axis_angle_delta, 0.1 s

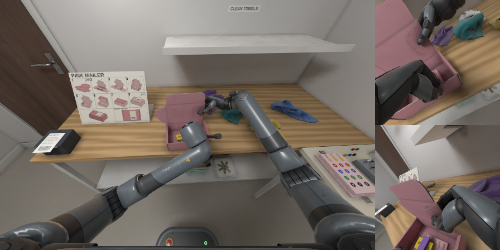R 642 -57 149, -30 83 -47, 94 34 0, 3, tips 17 31 121, 24 51 122, 6 50 122, -13 49 119. L 507 -51 58, 2 -14 -99, -100 -9 -1, 0, tips 17 -38 123, 24 -51 125, 6 -52 124, -13 -51 121. Base. Head 0 46. Camera 130 0 564, 70 0 -72, 0 -100 0

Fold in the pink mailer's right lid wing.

right position: 0.0 -0.1 -0.1; rotation: -0.01 0.05 -1.00 0.3; gripper: 0.0; thumb: 0.1 1.3 -0.3; index: -0.1 -1.6 -0.5; middle: 0.0 -0.8 -0.2; ring: 0.0 -0.1 0.0
left position: 0.0 0.1 -0.3; rotation: 0.23 0.82 0.52 0.5; thumb: 0.5 -2.8 -1.3; index: -0.1 1.7 -0.7; middle: 0.0 0.2 -0.1; ring: 0.0 0.3 -0.2
base: 0.0 0.0 0.0
head: -0.1 0.0
